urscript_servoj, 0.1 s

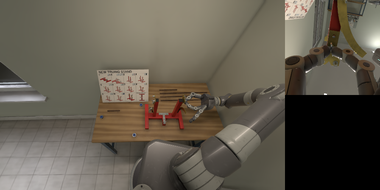R joints 45 70 17 87 -4 117 71, 485 -37 255, -21 97 -7, -97 -22 -12, 1, tips 0 -17 174, 30 123 159, 0 7 175, -30 125 157. Torso joints 973. Base. Camera 9 171 980, 54 12 -83, 22 -98 0
servoj([0.7922, 1.2259, 0.3054, 1.5222, -0.0698, 2.0415, 1.2375])
rq_move(254)
set_thumb([0.000, -0.017, 0.174])
set_index([0.030, 0.123, 0.159])
set_middle([0.000, 0.007, 0.175])
set_ring([-0.030, 0.125, 0.157])
set_torso([0.973])
set_base([0.000, 0.000, 0.0000])

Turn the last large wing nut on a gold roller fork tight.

servoj([0.9161, 1.2729, 0.4642, 1.5090, -0.1491, 1.9598, 0.9121])
rq_move(243)
set_thumb([0.000, -0.017, 0.175])
set_middle([0.000, 0.014, 0.177])
set_ring([-0.030, 0.124, 0.157])
